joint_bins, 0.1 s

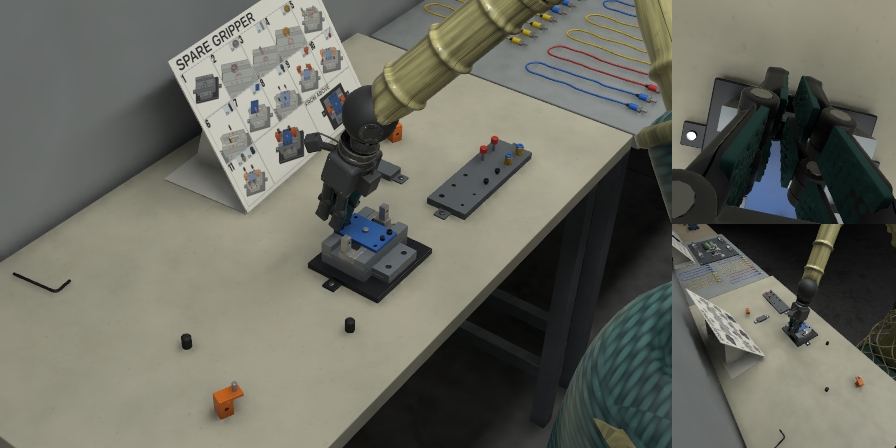R joints 139 24 13 107 -59 -27 41, 786 -283 85, 29 2 -96, 2 -100 -1, 8. Torso joints 612. Base. Camera -110 747 1164, 51 -59 -63, -75 -66 0

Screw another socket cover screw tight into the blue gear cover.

129 114 120 128 137 129 162 0 128 128 128 128
